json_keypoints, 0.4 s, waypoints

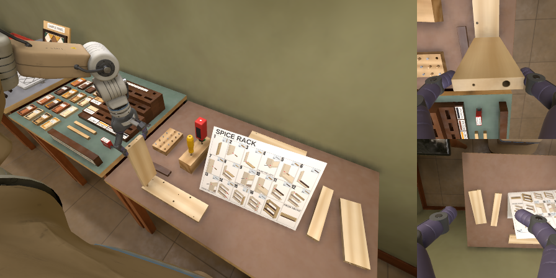R 331 -256 573, 0 0 -100, 0 100 0, 70, tips 0 -44 146, 0 43 147. L 346 505 287, 0 -1 -100, -100 -2 0, 72, tips 0 46 146, 0 -43 146. Base. Camera 83 43 828, 57 35 -74, 52 -86 0
{"right": {"points": [331.1, -255.6, 693.3, 330.8, -300.9, 573.4, 330.8, -210.9, 573.2], "thumb": [0.0, -43.9, 146.1], "index": [0.0, 42.8, 146.8]}, "left": {"points": [345.8, 506.5, 406.6, 299.9, 504.2, 286.5, 392.3, 505.7, 286.7], "thumb": [0.0, 46.3, 145.8], "index": [0.0, -42.6, 146.2]}, "base": [0.0, 0.0, 0.000]}

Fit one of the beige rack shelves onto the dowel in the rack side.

{"right": {"points": [330.9, -255.9, 693.3, 330.8, -301.3, 573.3, 330.7, -210.9, 573.3], "thumb": [0.0, -44.0, 145.2], "index": [0.0, 43.1, 146.8]}, "left": {"points": [345.3, 506.5, 405.7, 307.0, 504.5, 285.6, 384.4, 505.8, 285.8], "thumb": [0.0, 0.4, 132.2], "index": [0.0, 18.9, 117.3]}, "base": [-0.1, 0.0, 0.000]}
